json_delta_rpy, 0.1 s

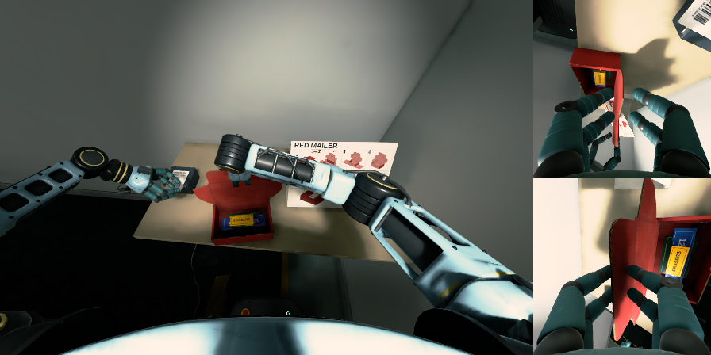R 510 87 268, 49 6 -87, -86 -11 -49, 13, tips 19 -15 131, 19 14 131, -19 15 131, -19 -14 131. L 477 325 222, 17 -62 -77, 96 27 0, 23, tips 19 21 130, 19 -18 129, -19 -18 129, -19 18 130. Base. Head 0 52. Camera 129 3 731, 61 0 -79, 0 -100 0

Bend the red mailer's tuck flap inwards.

{"right": {"grip": 0.04, "index": {"index_x": 0.0, "index_y": -1.5, "index_z": 0.0}, "middle": {"middle_x": 0.0, "middle_y": -1.2, "middle_z": 0.0}, "ring": {"ring_x": 0.0, "ring_y": 1.4, "ring_z": 0.0}}, "left": {"grip": 0.30}}
